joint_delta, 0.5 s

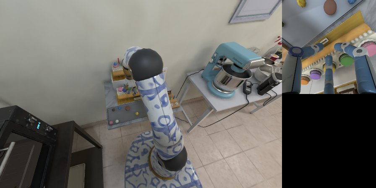R joints -20 30 -14 100 8 52 -22, 524 72 116, 0 -1 -100, 91 40 0, 28, tips 0 -22 146, 19 11 146, -19 11 147. Torso joints 524. Base. Head -14 51. Camera 14 132 723, 61 -16 -78, -25 -97 0

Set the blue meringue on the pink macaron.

R355534459547556432751502t500499500i501501500m499500500 E501500
